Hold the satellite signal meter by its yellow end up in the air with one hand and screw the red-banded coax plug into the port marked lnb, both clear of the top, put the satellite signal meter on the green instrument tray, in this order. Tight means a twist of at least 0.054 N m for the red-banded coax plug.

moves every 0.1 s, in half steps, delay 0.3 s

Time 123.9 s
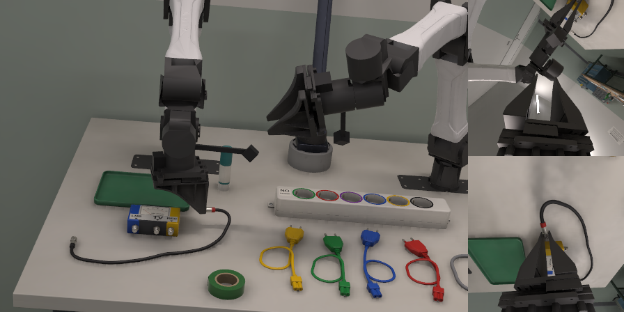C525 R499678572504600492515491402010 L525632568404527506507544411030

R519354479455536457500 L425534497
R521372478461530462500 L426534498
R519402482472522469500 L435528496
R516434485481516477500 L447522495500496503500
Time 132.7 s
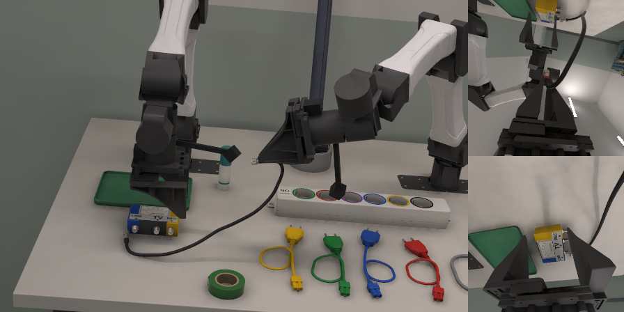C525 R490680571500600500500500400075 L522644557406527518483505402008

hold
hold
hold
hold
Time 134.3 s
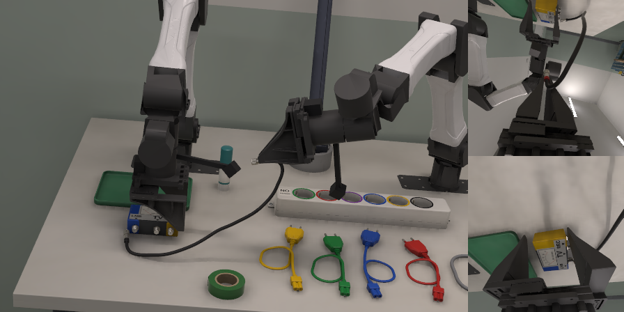C525 R490688572497600501500501400075 L522644557406527518483505402008

hold
R498514504503502503460
R497512505503502503460
R498512507503502503460
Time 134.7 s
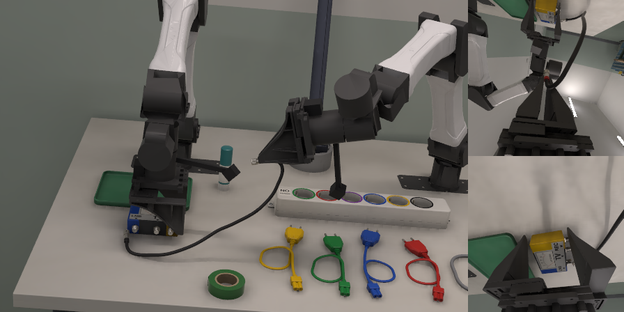C525 R490689571496600500500500400075 L522644557406527518483505402008

R498514507503502503490
R497510505503500503490
R497494500500502503490
R496474495498500501500 L500508497504502499500
R496452495497498503500 L497508497512502496500
R494432499497492503500 L497508500523500494500
R495416507493482501500 L496506501541496490500
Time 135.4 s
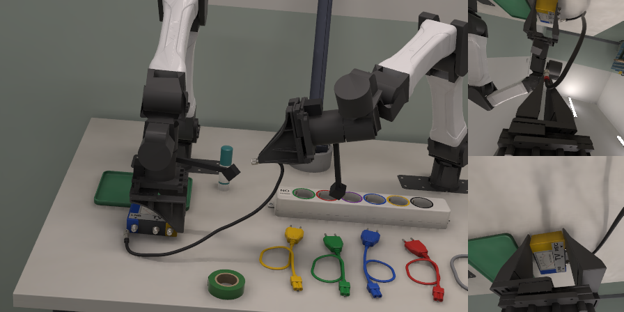C525 R490688571496600499500499400060 L522644557406527518483505402008

R493410523490470500500 L496508508560492488500
R496424555492452499500 L495510517577490484500
R499440581493436498500 L493514526590488481500
R499452594493422498500 L486522537600486478500
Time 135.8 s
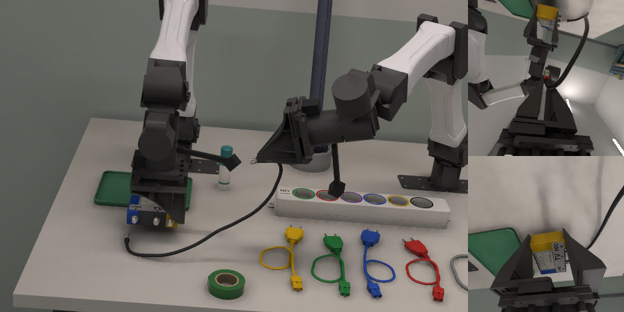C525 R489680571496600497504497400060 L521643557406527520484516403008

R501462605494412499500 L481526546606486478500
R501466605493406501500 L473524553608486477500
R500464598490404500500 L469514554606486478500
R499462594487404500500 L467496563603484481500
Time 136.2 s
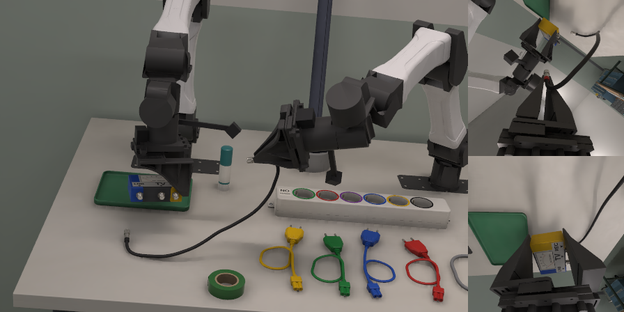C525 R489672581498600491532492406060 L520645560407527524493553415008

R498462592486404499500 L463478572600484483500
R498464592489402499500 L461478578601482485500
R501464590489402499500 L459472580600482486500
R508462579487406500500 L459464577592482489500
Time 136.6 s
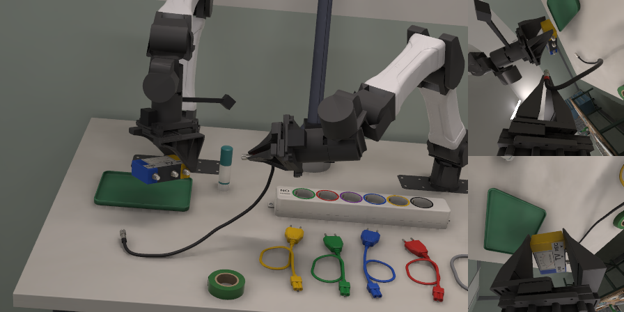C525 R488666593501599483567486427060 L516647567407523528506585447008

R517460566487416500500 L460454568583480491500
R524464548490434500500 L463446553567482497500
R528470528494454502500 L470444540551484500500
R529476507494472502500 L479444522
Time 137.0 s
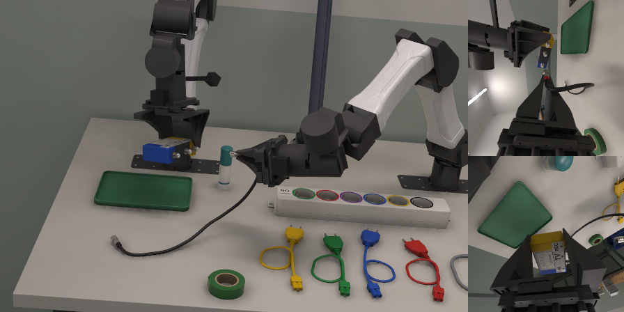C525 R488660603508597478591483461060 L511651579407520532519598492008

R525482493493486501500 L488448510518492506500
R515486487 L493454504508494506500
hold
hold
